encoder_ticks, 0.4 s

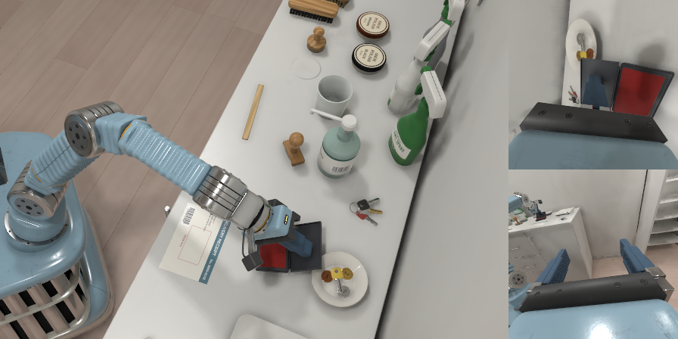R joints 13 -29 -17 115 58 76 85, 345 -292 100, 66 74 -13, 74 -67 1, 94. L joints 54 14 34 59 -49 57 120, 504 680 42, 44 59 -67, -40 -54 -74, 0. Torso joints 238. Camera 756 422 945, -43 23 -87, 39 92 5
2192,1713,1849,3352,2703,2908,3016,94,2667,2207,2440,2722,1493,2699,3410,0,238

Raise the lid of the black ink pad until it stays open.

2192,1713,1849,3352,2703,2908,3016,94,2669,2208,2439,2726,1494,2694,3411,0,238
